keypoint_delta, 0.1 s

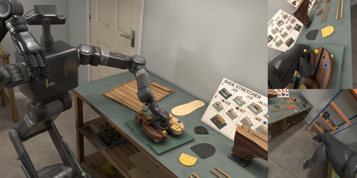R -317 444 929, 0 100 0, 74 0 -68, 96, tips 15 -12 123, 21 106 124, 4 106 125, -13 107 122, -28 104 102. L 203 951 1318, 1 100 0, -98 1 20, 3, tips 16 -33 106, 23 -58 108, 7 -46 62, -10 -43 56, -22 -42 51. Base. Camera 1022, 3 47 88, 100 -6 0

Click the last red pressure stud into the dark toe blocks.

R500500500 L500498499505500499496500501t503490496i497511493m500500500r500500500l500501501 B500500500
